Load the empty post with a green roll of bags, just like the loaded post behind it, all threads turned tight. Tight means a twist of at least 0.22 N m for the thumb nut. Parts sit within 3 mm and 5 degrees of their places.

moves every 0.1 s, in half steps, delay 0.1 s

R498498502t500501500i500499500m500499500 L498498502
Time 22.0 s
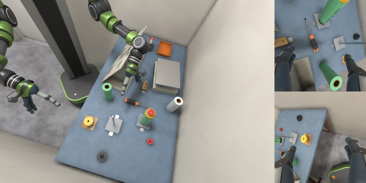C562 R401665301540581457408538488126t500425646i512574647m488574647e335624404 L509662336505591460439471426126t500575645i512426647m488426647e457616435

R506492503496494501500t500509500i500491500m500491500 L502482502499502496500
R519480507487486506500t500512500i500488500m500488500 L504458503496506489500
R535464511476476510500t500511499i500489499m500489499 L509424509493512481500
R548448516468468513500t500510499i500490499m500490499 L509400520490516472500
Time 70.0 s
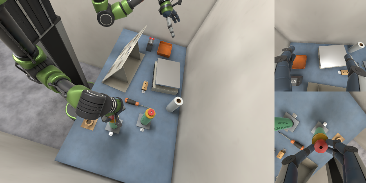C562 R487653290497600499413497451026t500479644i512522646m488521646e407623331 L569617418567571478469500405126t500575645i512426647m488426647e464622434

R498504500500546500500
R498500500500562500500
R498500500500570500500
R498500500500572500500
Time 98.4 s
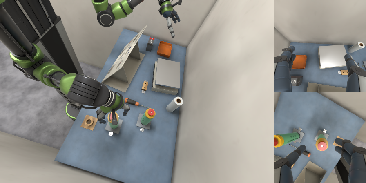C562 R490641285506598481405500470078t500452645i512547646m488547646e403623332 L569617418567571478469500405126t500575645i512426647m488426647e464622434

R509472479465498489500
R506482487477498492500
hold
hold
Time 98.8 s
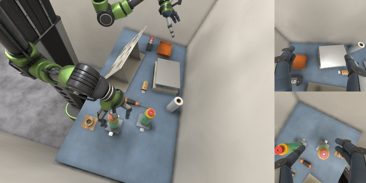C562 R492636281513592463405500469079t500451645i512547646m488548647e399622333 L569617419567571478469500405126t500575645i512426647m488426647e464622434

hold
hold
hold
hold
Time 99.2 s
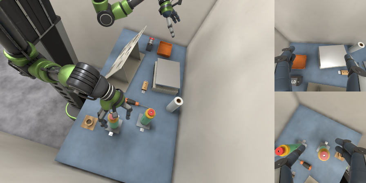C562 R492636280514590460405501469079t500451645i512547646m488548647e398622333 L569617418567571478469500405126t500575645i512426647m488426647e464622434

hold
hold
hold
hold
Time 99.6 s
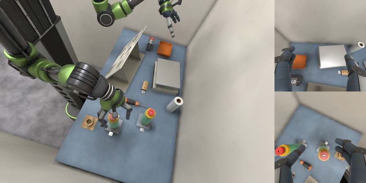C562 R492636280514590460405501469079t500451645i512547646m488548647e398622333 L569617418567571478469500405126t500575645i512426647m488426647e464622434

hold
hold
hold
hold
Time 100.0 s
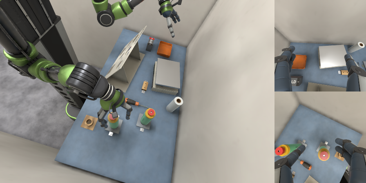C562 R492636280514590460405501469079t500451645i512547646m488548647e398622333 L569617418567571478469500405126t500575645i512426647m488426647e464622434

done
